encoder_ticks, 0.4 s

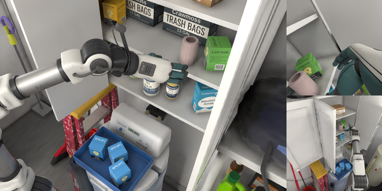R joints 60 -11 17 85 2 39 73, 715 -404 1512, 87 -4 -50, -5 -100 0, 72, tips 15 3 125, 21 90 126, 4 90 125, -13 91 122. Camera 168 -639 1991, 59 36 -73, 53 -85 1
2734,1926,2242,3014,2074,2489,2877,72,15,3,125,21,90,126,4,90,125,-13,91,122

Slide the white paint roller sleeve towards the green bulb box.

2733,1924,2239,3014,2074,2492,2872,72,15,3,125,21,91,125,4,90,125,-13,91,122
